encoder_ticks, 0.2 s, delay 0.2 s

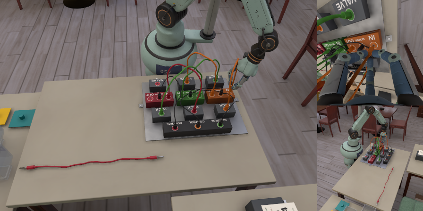R joints -54 28 111 -24 52 20, 267 302 109, 5 -30 -95, 62 76 -21, 13, tips 0 -15 146, 12 7 146, -13 7 146. Torso joints 283. Base. Camera 1067 -35 884, -65 -1 -76, -3 100 1
1429,2369,3312,1779,2640,2277,13,0,-15,146,12,7,146,-13,7,146,283,0,0,2048

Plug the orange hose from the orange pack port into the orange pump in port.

1507,2297,3413,1903,2453,2116,18,0,-16,146,14,8,146,-14,9,147,283,0,0,2048
